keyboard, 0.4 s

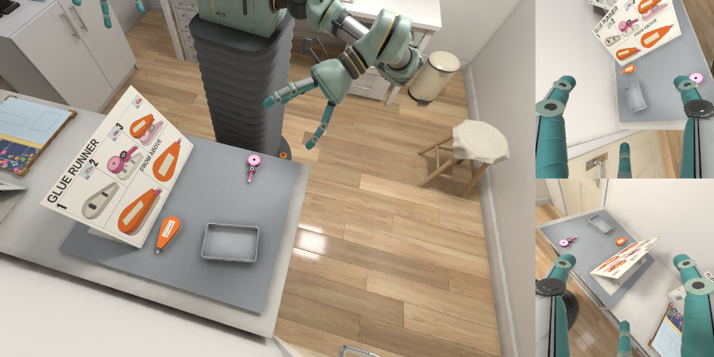R -414 405 732, 15 63 -76, -99 6 -14, 142, tips 0 -82 147, 71 41 147, -71 41 147. L 63 445 412, -72 64 -27, -5 33 94, 142, tips 0 82 147, 71 -41 147, -71 -41 147. Base. Camera 859, 3 87 48, 100 -3 0

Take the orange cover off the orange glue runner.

R> s1 L> s1 B 12 26 7.7
